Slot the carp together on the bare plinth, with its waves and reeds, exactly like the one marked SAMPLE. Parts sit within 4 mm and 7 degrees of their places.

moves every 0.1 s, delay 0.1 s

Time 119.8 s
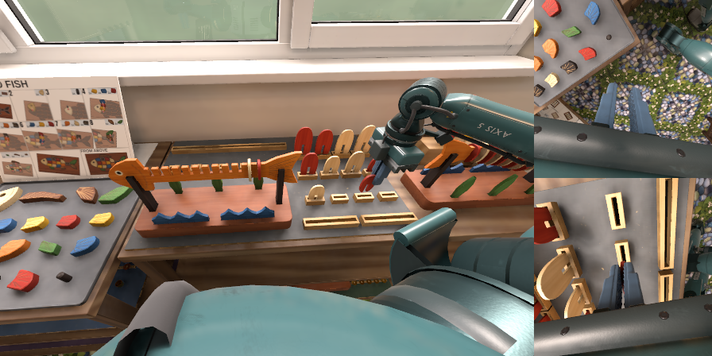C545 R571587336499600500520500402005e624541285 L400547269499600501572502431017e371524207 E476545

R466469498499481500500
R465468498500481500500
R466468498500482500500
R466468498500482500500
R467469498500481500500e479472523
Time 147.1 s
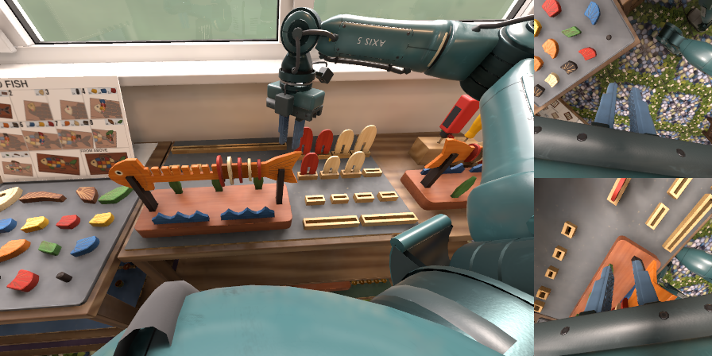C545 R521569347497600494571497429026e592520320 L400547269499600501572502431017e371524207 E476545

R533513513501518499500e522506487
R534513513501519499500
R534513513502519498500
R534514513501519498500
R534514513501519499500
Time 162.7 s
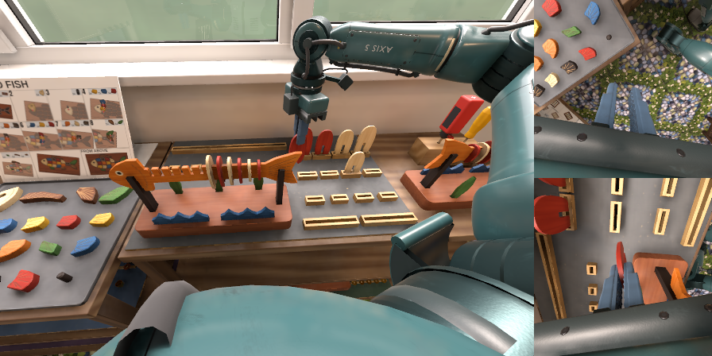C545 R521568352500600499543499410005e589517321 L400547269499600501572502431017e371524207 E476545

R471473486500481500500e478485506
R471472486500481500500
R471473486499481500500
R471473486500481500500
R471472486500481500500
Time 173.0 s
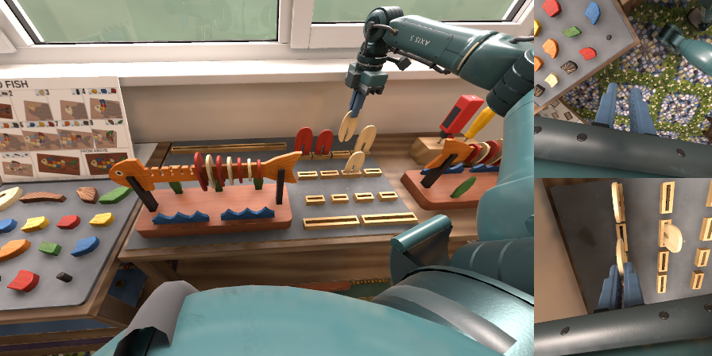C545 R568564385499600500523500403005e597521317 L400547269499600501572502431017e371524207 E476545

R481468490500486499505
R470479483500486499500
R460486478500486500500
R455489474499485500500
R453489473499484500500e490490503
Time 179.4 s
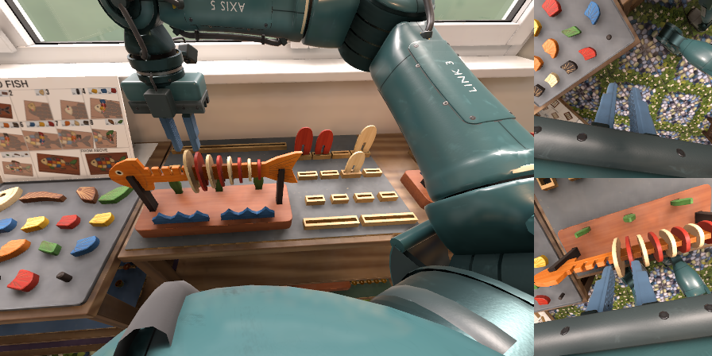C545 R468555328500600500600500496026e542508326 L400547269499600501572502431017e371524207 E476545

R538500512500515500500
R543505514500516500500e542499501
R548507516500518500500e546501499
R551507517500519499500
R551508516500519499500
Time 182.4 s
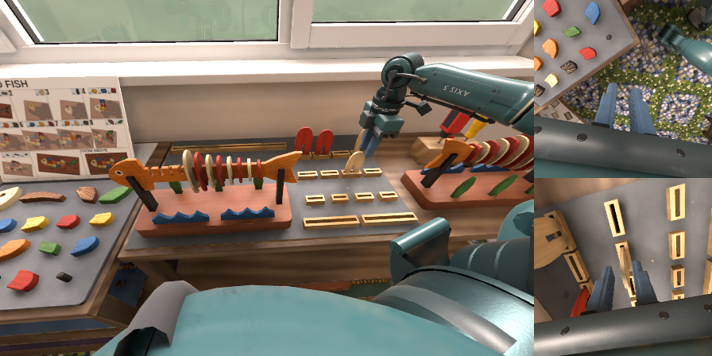C545 R575589361499600500505500400021e617534299 L400547269499600501572502431017e371524207 E476545

R500512500500500500495
hold
hold
R500499500500500500495
hold
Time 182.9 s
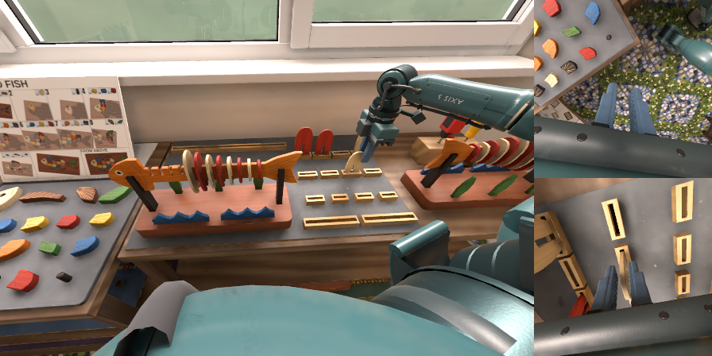C545 R576592361500600500505500400011e617535299 L400547269499600501572502431017e371524207 E476545

R500500500500500500497
R500500500
R500500500500500500497
hold
hold
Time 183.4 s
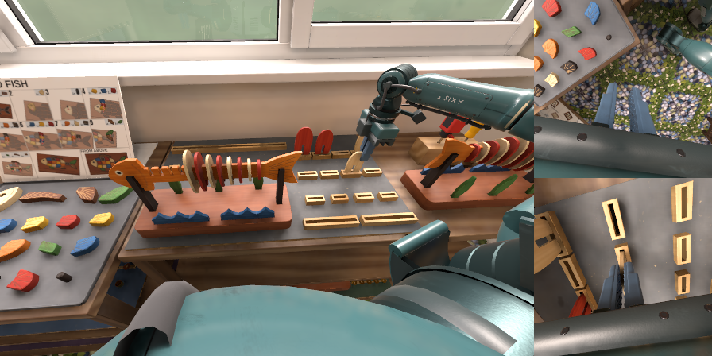C545 R576592361500600500505500400005e617535299 L400547269499600501572502431017e371524207 E476545

R500500500500500500505
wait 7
R500488500
R500477500
R500471500500499500500e498492500
R497471500500498500500
R484471497500493500500
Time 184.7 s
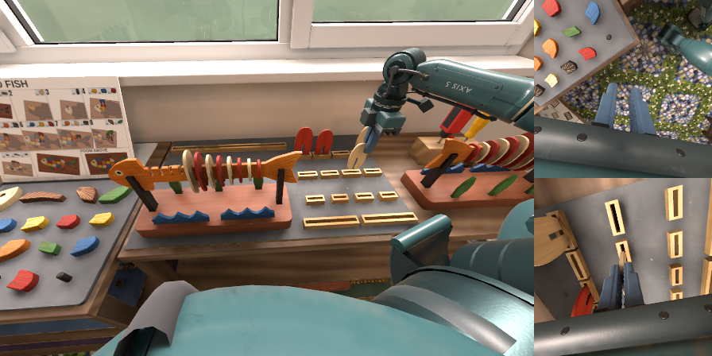C545 R575581361499600500507500400005e616532299 L400547269499600501572502431017e371524207 E476545

R469473492500488499500
R457475489500484499500
R451476487500483500500
R449478487500484501500
R449478487500484501500
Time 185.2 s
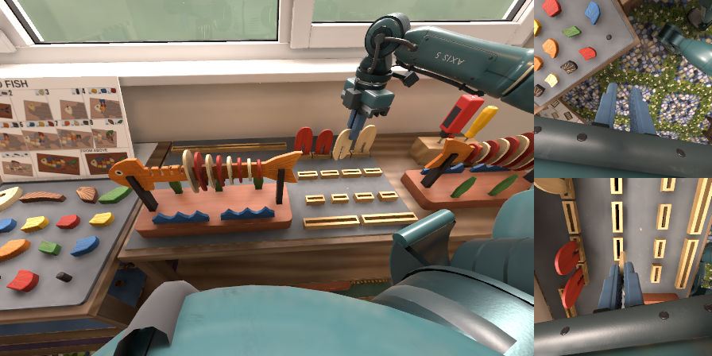C545 R554568356500600500532500405005e609526307 L400547269499600501572502431017e371524207 E476545

R449478487499484500500e473480521
R449478487499483500500e470477520
R449478487500483500500e467478519
R449479487500483500500e465480518
R449479488500484501500e463481516
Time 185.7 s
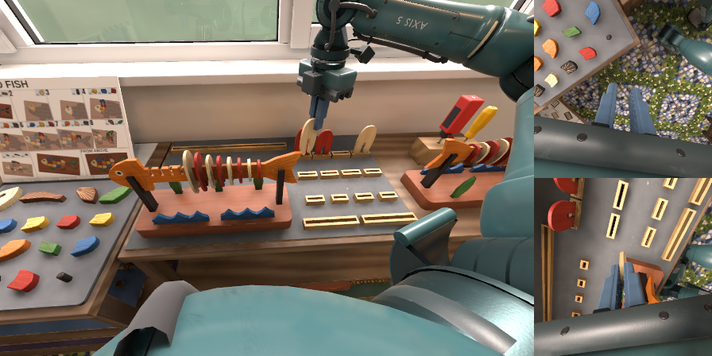C545 R527557350501600500559499419005e593515318 L400547269499600501572502431017e371524207 E476545

R448478488500484501500e460481514
R449478487500484500500e458482512
R449478487500484500500e456483510
R451480488500485501500e457485507
R454482488500485501500e458487504
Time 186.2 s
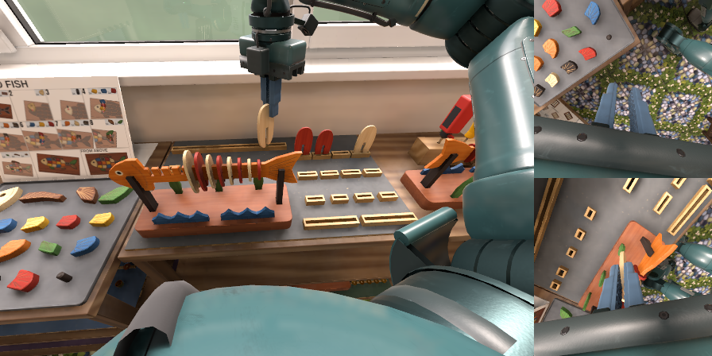C545 R501545344500600500580499440005e571506324 L400547269499600501572502431017e371524207 E476545

R455484488500485500500e458489502
R456488488500486500500e458491501
R452489488500486500500e455492498
R449490488500485501500
R447491487500484501500
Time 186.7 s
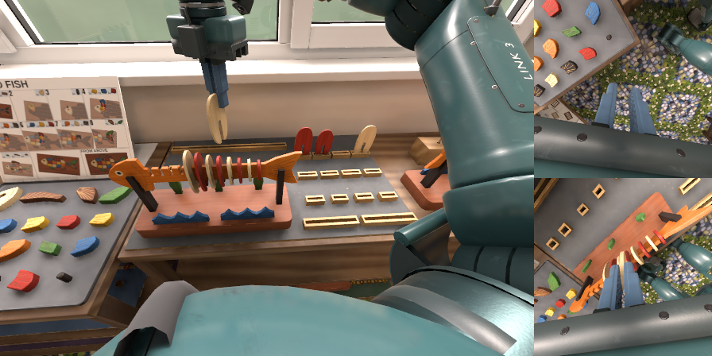C545 R476538338500600499593499463005e547501324 L400547269499600501572502431017e371524207 E476545

R448495487500483500500
R449500487501484500500
R449505487501484501500
R450512488500484501500
R455519489500484500500
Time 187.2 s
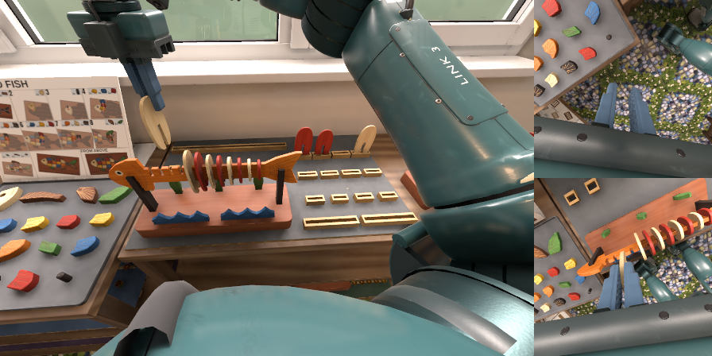C545 R449539331501600499600499492005e519503317 L400547269499600501572502431017e371524207 E476545

R471524493500487500500
R488524497501491501500
R499516500
hold
R500500500500500500500
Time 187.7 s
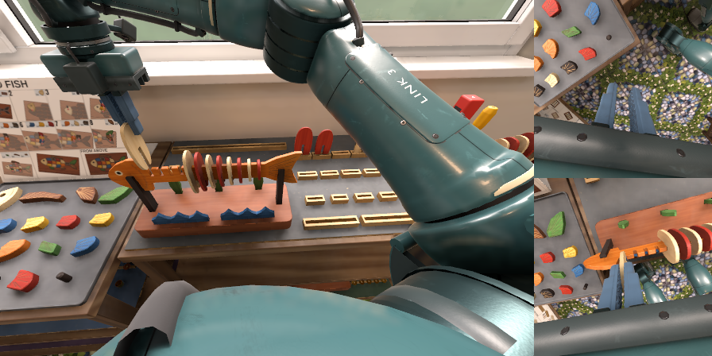C545 R441548329500600500600500506005e513508316 L400547269499600501572502431017e371524207 E476545

hold
R500501501
R500506501
R500512501
R500517500
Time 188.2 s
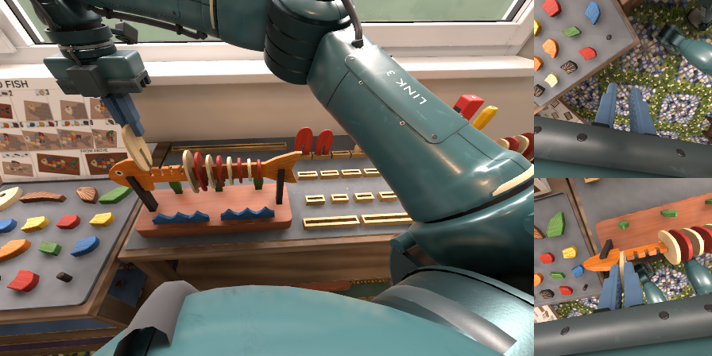C545 R441550330500600500600500506005e513509316 L400547269499600501572502431017e371524207 E476545

R500520500
R500521500499500500500
R500521500e502506504
R500521500
R500518499
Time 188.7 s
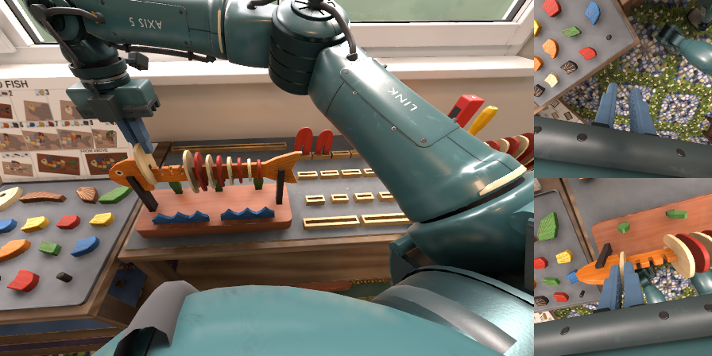C545 R441561330500600499600500506005e515513319 L400547269499600501572502431017e371524207 E476545

R500515500
R500512500
R500507500
hold
hold
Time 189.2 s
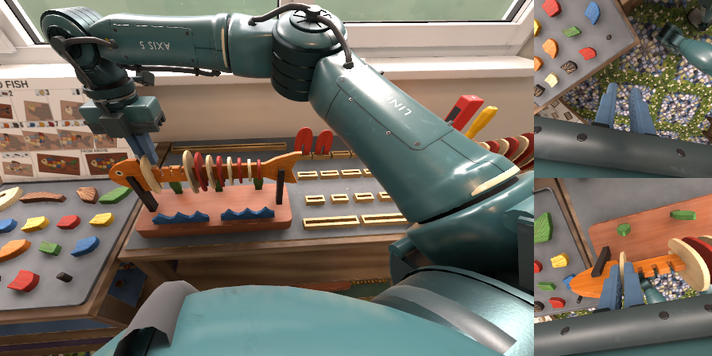C545 R441566329500600499600500506005e515516320 L400547269499600501572502431017e371524207 E476545

R500500500500500500510
R500500500500500500507
hold
hold
R500494500
R500484500
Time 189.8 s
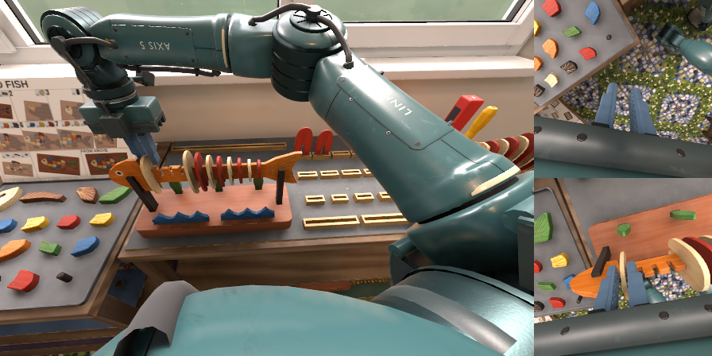C545 R441566329500600499600500506012e515515320 L400547269499600501572502431017e371524207 E476545

R504475503500503500514
R513473507500509500500
R523478512500513500500
R532487517500515500500
R536494519500515500500
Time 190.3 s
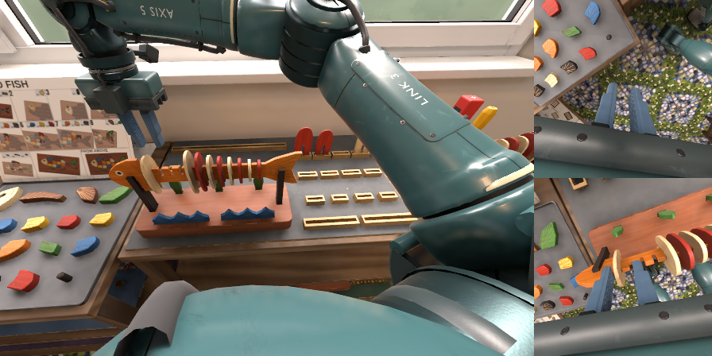C545 R448555333500600499600500492026e523510322 L400547269499600501572502431017e371524207 E476545

R536498519500514499500
R534501517500513499500
R533504517500513500500
R537506519500514500500
R542509522500516500500e538500506
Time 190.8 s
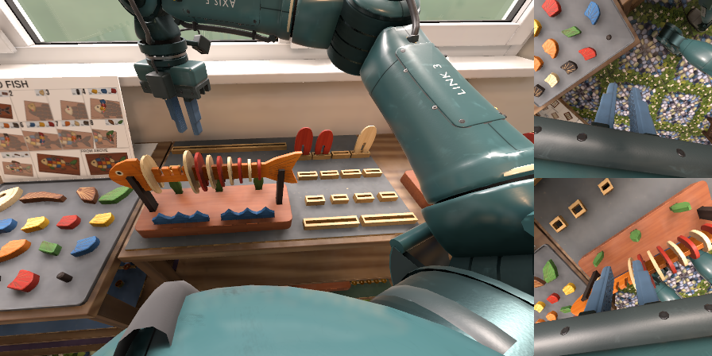C545 R466555342500600500595500468026e541510327 L400547269499600501572502431017e371524207 E476545

R546511524500518500500
R548511525500519500500
R549511525500519499500
R548512525500518499500
R547512525500518500500
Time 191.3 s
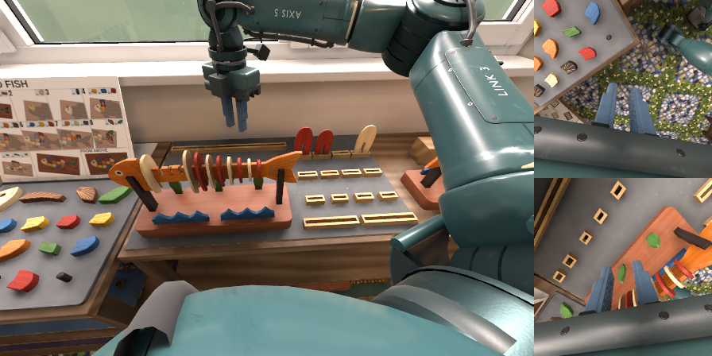C545 R491560354500600500579500439026e562512328 L400547269499600501572502431017e371524207 E476545

R548512525500519500500
R548511525500519500500
R548511525500519499500e530506493
R548511525500519500500e527506493
R547511525500519500500e524507493
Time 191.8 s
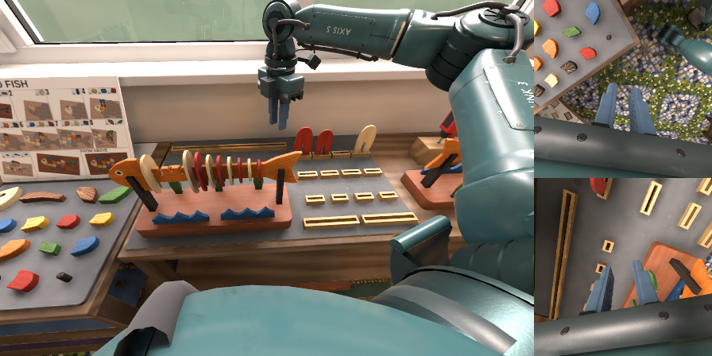C545 R516567367500600500554500416026e579517325 L400547269499600501572502431017e371524207 E476545

R547512524500518500500e522508493
R548512525500519499500
R549512525500519499500
R547513524500518500500
R541514521500516500500
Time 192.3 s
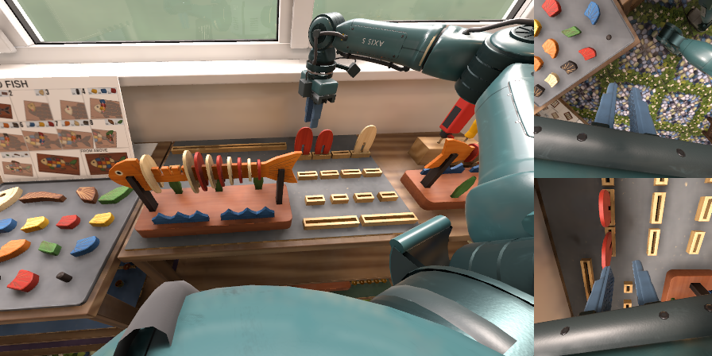C545 R541573380500600499522499403026e589521322 L400547269499600501572502431017e371524207 E476545

R531514516501513500500
R518511510501509499500
R508506504
hold
R500500500500500500500
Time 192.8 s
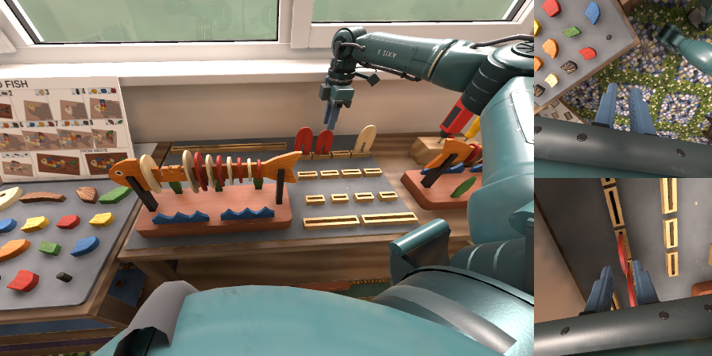C545 R553578385500600500506500400026e591524321 L400547269499600501572502431017e371524207 E476545

hold
hold
R499510499
R499520499500500501495
R500524500
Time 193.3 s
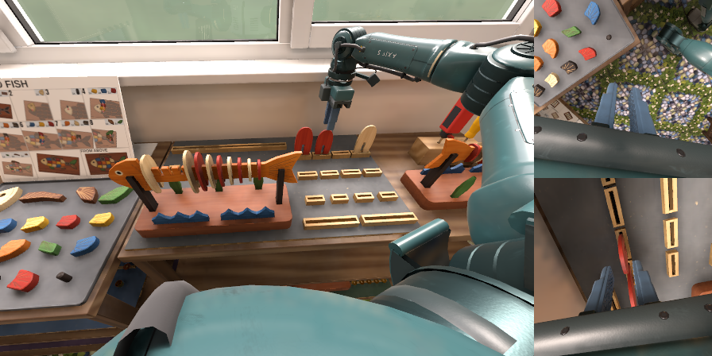C545 R553581385500600500506500400026e591525322 L400547269499600501572502431017e371524207 E476545

R500519500500500500495
R500511500500500500495
hold
R500500500
R500500500500500500495
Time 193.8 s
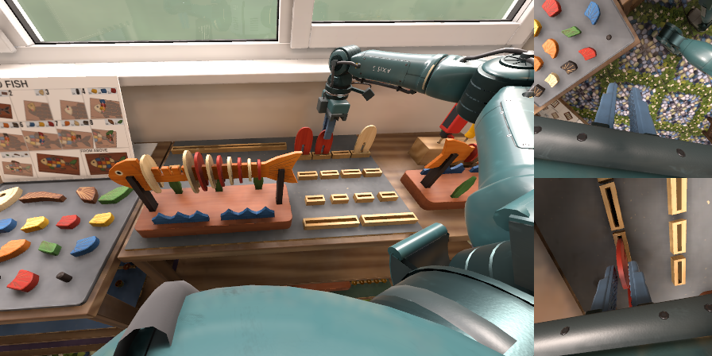C545 R553587385499600499505499400016e591527322 L400547269499600501572502431017e371524207 E476545

hold
R500500500500500500497
hold
R500500500500500500497
R500500500
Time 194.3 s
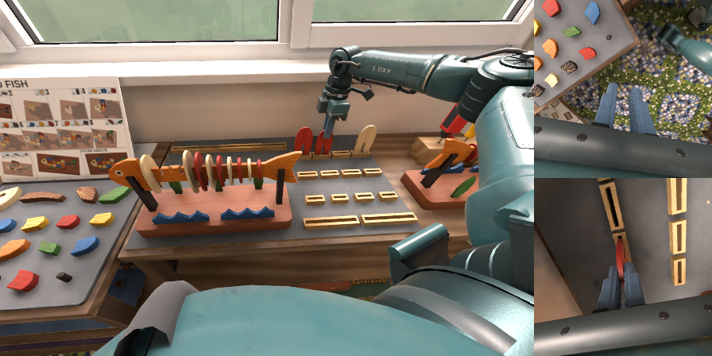C545 R553587385499600499505499400006e592527322 L400547269499600501572502431017e371524207 E476545

hold
hold
R500488500
R500476500500500500505
R499470500500499500500e498485498
R499469500500498500500e497486499
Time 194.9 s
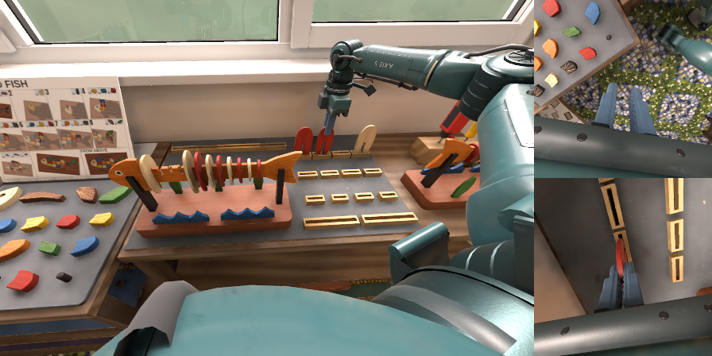C545 R553581385499600500505500400005e591524321 L400547269499600501572502431017e371524207 E476545

R498462499500493499500
R495454497500488499500
R492449496500485500500
R489451494500485500500
R480464488499485500500
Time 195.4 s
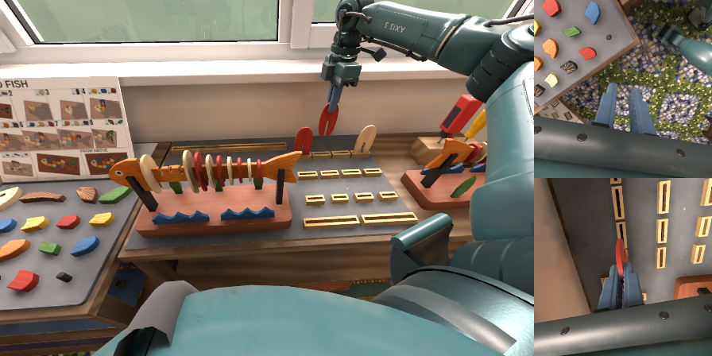C545 R550559384499600500523500403005e588516321 L400547269499600501572502431017e371524207 E476545

R469477482500485500500
R459486477500484500500
R454487474500484500500e486488502
R451488471499483500500e482487503
R451489471499483500500e479488504
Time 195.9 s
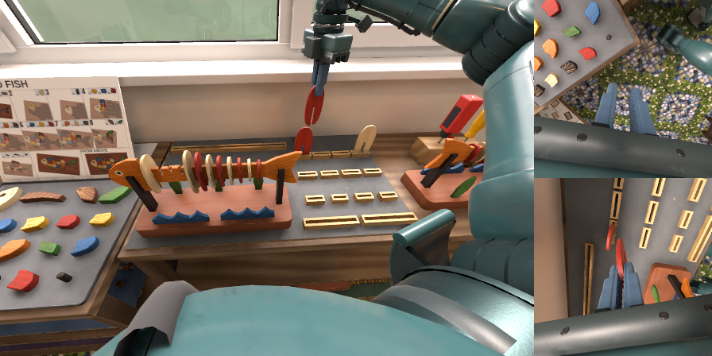C545 R531548373500600500550500413005e581510322 L400547269499600501572502431017e371524207 E476545

R451489472500483500500
R451488472500483500500
R451488472500483500500
R451488472499482501500
R451488472499482501500
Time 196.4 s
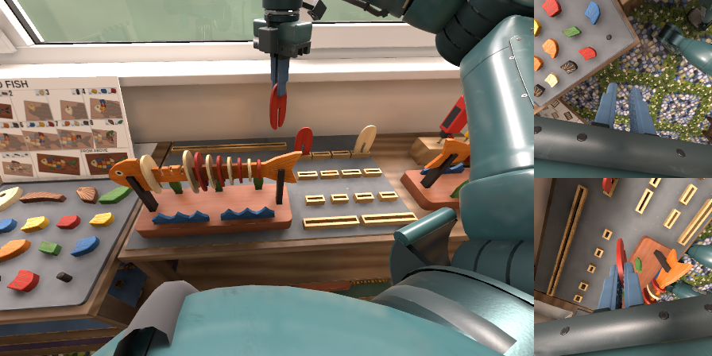C545 R505542359501600500574499433005e567505325 L400547269499600501572502431017e371524207 E476545

R452488472500483500500e464488499
R451489472500483500500e462488497
R451488472500483501500e460490495
R451489472500483501500e458492493
R453489472500483500500
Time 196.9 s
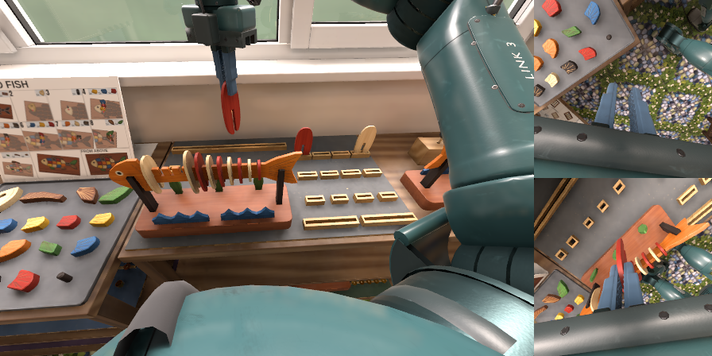C545 R480536345500600499591499459005e546500323 L400547269499600501572502431017e371524207 E476545

R456490474500485500500
R462494478500486500500
R466498480500487501500
R467503481500487501500
R464511480500486500500
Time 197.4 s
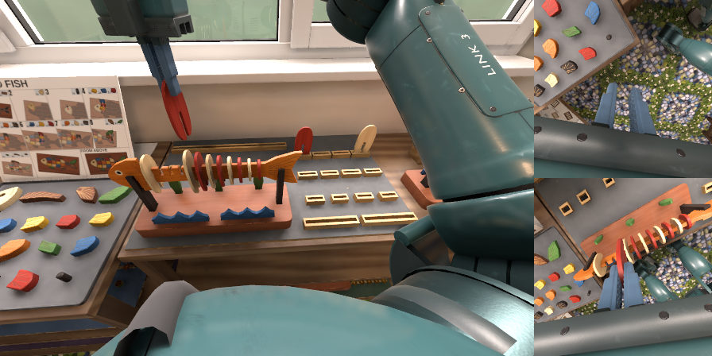C545 R459532333500600499599500484005e527499318 L400547269499600501572502431017e371524207 E476545

R464520479500485500500
R475526485500487500500
R489525494500491501500
R498516499
hold
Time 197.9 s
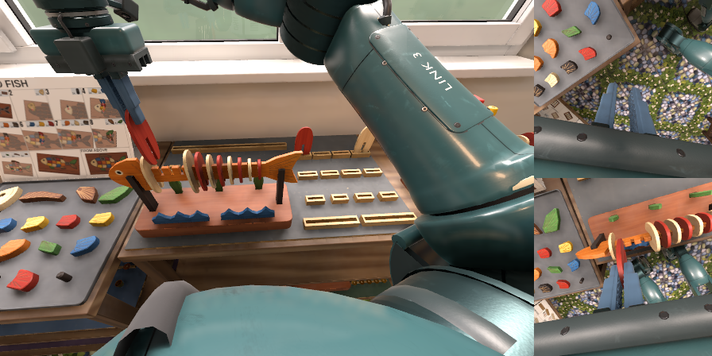C545 R446543326500600499600500506005e519504317 L400547269499600501572502431017e371524207 E476545

hold
hold
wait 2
R501506500
R501513500500499500500
R501520500
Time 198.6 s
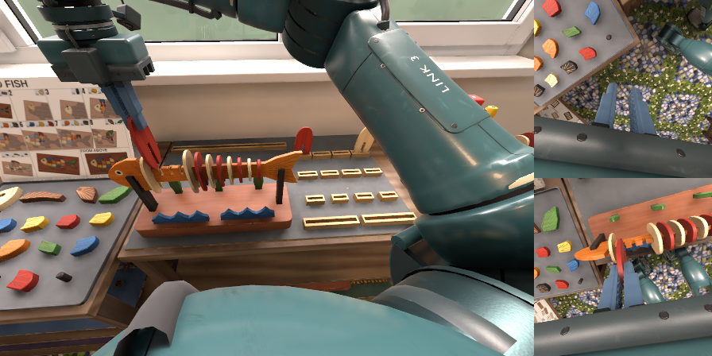C545 R447545326500600499600500506005e520505318 L400547269499600501572502431017e371524207 E476545

R500522500
R500524500e503506505
R500523500
R500522500
R500521500
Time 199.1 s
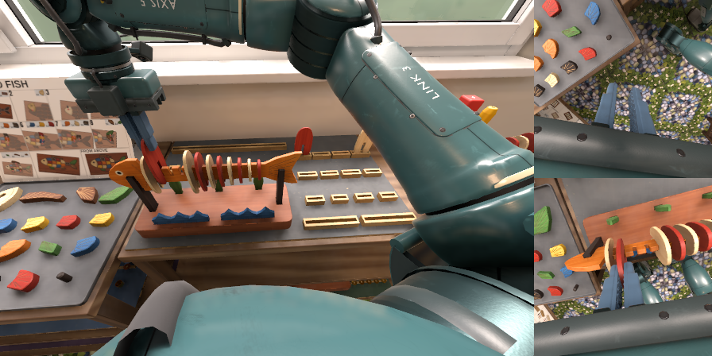C545 R447557326500600499600500507005e521510321 L400547269499600501572502431017e371524207 E476545

R500518500
R500514500
R500508500
hold
hold
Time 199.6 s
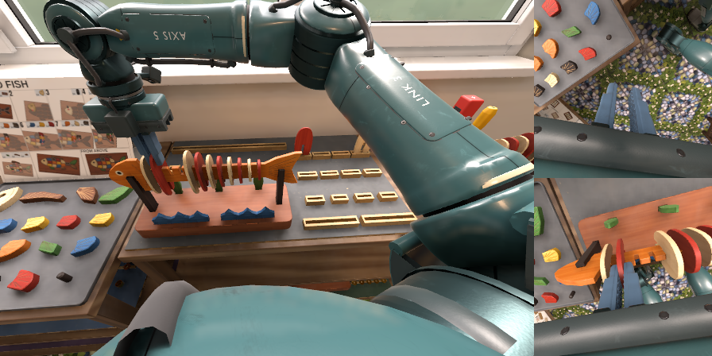C545 R447564326500600499600500506005e521512322 L400547269499600501572502431017e371524207 E476545

R500501500500500500510
R500501500500500500507
hold
hold
R500493500
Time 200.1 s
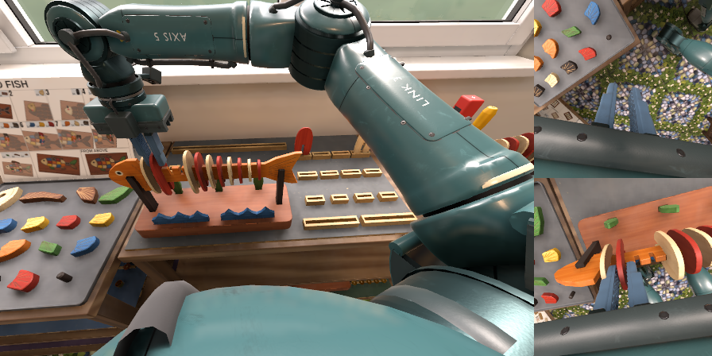C545 R447564326500600499600500506012e521513322 L400547269499600501572502431017e371524207 E476545

R500482500
R507476503500504500514
R519477509500510500500
R534483516500514500500
R544492520500515500500
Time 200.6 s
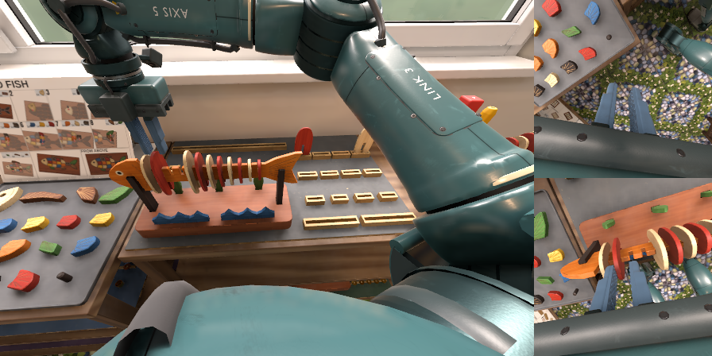C545 R452555328500600499600500497026e528508323 L400547269499600501572502431017e371524207 E476545

R550499522500516499500
R552503524500516499500
R552505524500516500500e549501506
R551507523500516500500e548502503
R551508523500516500500e547503500
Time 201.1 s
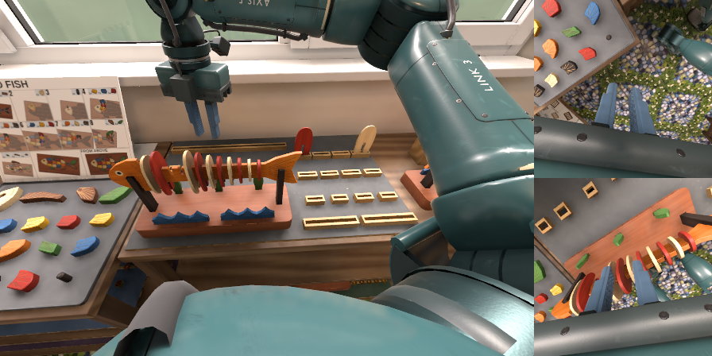C545 R478555339500600500595500469026e554508327 L400547269499600501572501431017e371524207 E476545

R551509523500516499500
R551509523499516499500
R551509523499516499500
R552510523500516500500
R551509523500516500500
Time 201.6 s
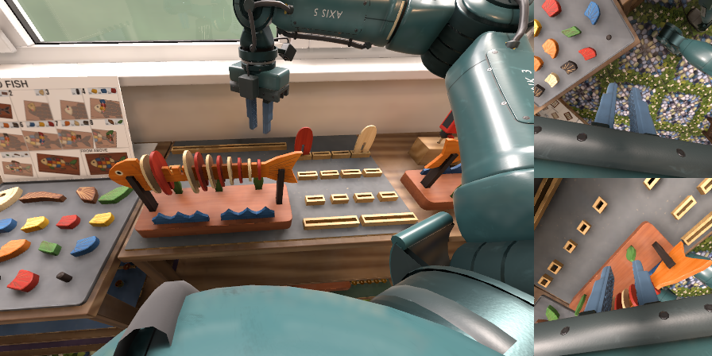C545 R505560351500600499582500443026e577513325 L400547269499600501572502431017e371524207 E476545

R551509523500516500500
R551509523500516499500e531508488
R551509523500516499500
R550508523500516499500
R551509523500516500500
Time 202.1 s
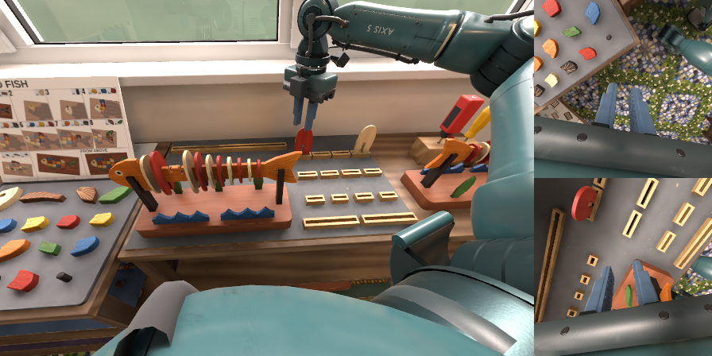C545 R532565363499600499562500422026e593519319 L400547269499600501572502431017e371524207 E476545

R551509523501516500500
R551509523501515499500
R551509523500515499500
R551509523500516500500e511504492
R552509523500517500500
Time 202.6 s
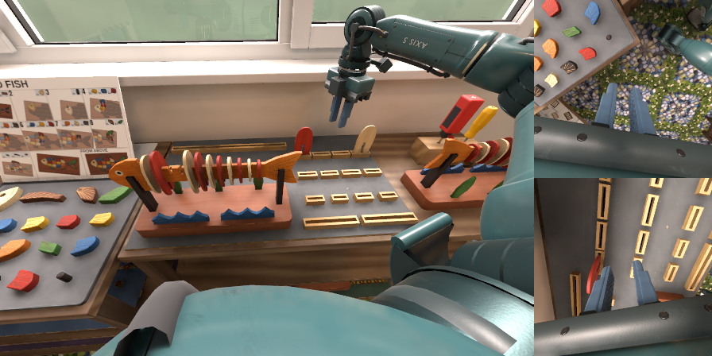C545 R559570374499600499538499407026e602524314 L400547269499600501572502431017e371524207 E476545

R551508523501516499500
R551509523500515499500
R545509521500514500500
R535509516501512500500
R522507510501508499500
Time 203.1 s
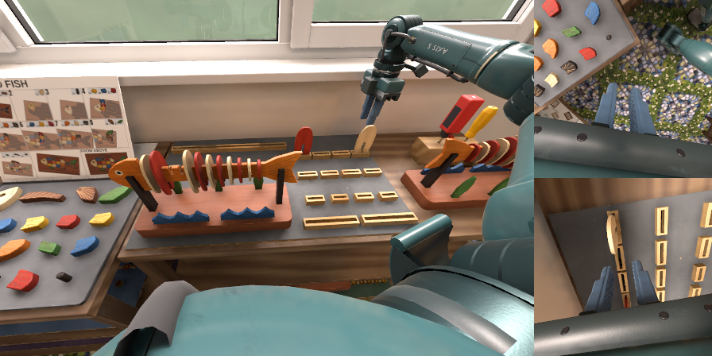C545 R584574385499600499511499401026e602526314 L400547269499600501572502431017e371524207 E476545

R509503505
hold
hold
R500500500
R500506500
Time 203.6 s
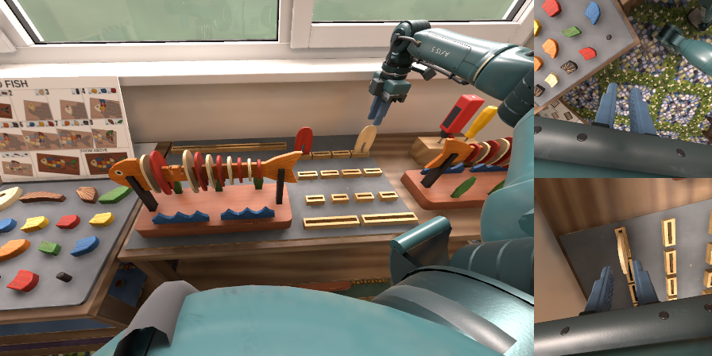C545 R588576387500600499506499400026e602526314 L400547269499600501572502431017e371524207 E476545

R499516500
R499522500500501500495
R500522500
R500516500500500501495
hold
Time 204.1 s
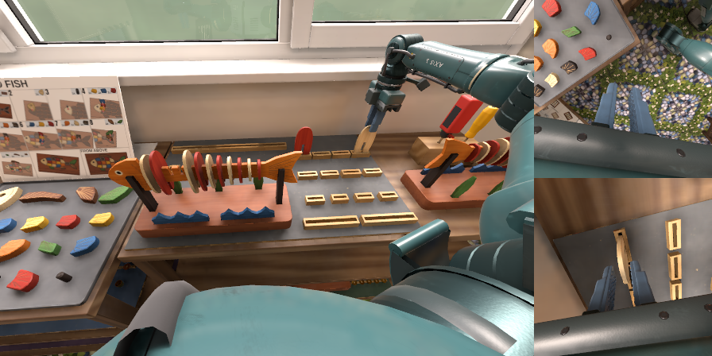C545 R588584387500600499505499400017e603529314 L400547269499600501572502431017e371524207 E476545

R500502500
hold
R500500500500500500495
hold
R500500500500500500497
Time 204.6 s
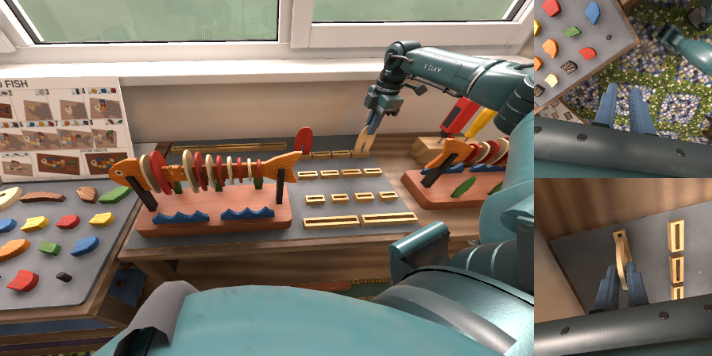C545 R588585387499600499505500400011e603529314 L400547269499600501572502431017e371524207 E476545

hold
R500500500500500500497
hold
hold
R500500500500500500505
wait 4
R500488500
